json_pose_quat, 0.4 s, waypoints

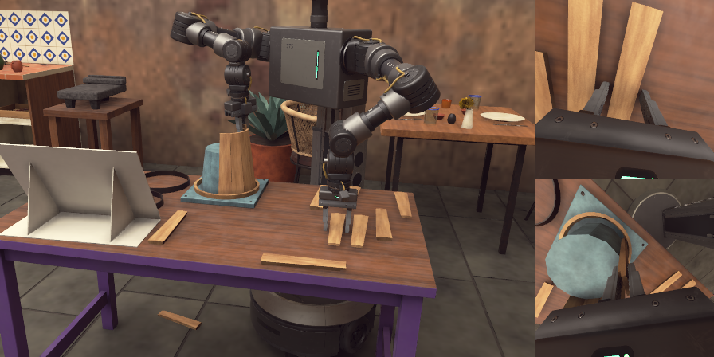R 365 -58 952, -12 0 -99, -99 4 12, 13. L 396 416 754, 0 1 -100, 59 -81 -1, 54. Base. Camera 1495 1272 1380, -65 -69 -33, -73 68 2
{"right": {"position": [0.365, -0.058, 0.952], "rotation": [0.041, 0.691, -0.721, -0.042], "gripper": 0.013}, "left": {"position": [0.396, 0.416, 0.754], "rotation": [0.004, -0.951, -0.309, 0.000], "gripper": 0.054}, "base": [0.000, 0.000, 0.000]}

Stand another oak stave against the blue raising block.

{"right": {"position": [0.365, -0.057, 0.945], "gripper": 0.026}, "left": {"position": [0.397, 0.415, 0.754], "rotation": [0.004, -0.951, -0.309, -0.001], "gripper": 0.014}}
